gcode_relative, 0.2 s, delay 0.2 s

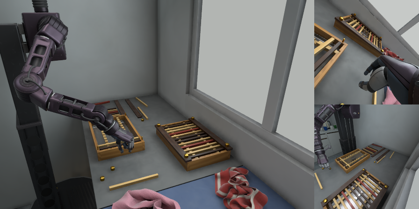R 225 -521 87, -2 1 -100, 93 -37 -2, 10, tips 12 23 105, 13 56 106, 5 36 62, -8 34 56, -18 32 50. Base. Camera -58 -1254 614, 47 79 -38, 86 -51 -1

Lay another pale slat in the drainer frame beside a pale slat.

G91 G1 X-2.1 Y-12.2 Z-0.1 A-0.1 B-0.3 C-8.2 S10.1
